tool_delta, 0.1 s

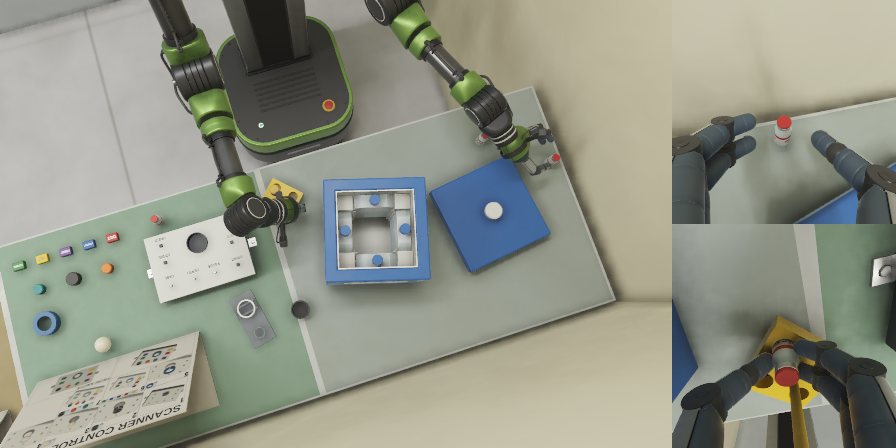R -124 1307 228, -4 98 17, -99 -2 -15, 15, tips 0 -17 145, 12 17 146, -12 14 147. L 541 1259 371, 84 54 -2, -3 0 -100, 50, tips 0 34 145, 12 -33 147, -12 -33 147. Base. Camera 1350, 1 99 15, 100 -1 0

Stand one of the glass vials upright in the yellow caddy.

R500499498500500500502t500498500i500502500m500502500 L500500500500500500501t500500500i500499500m500500500 B500500500
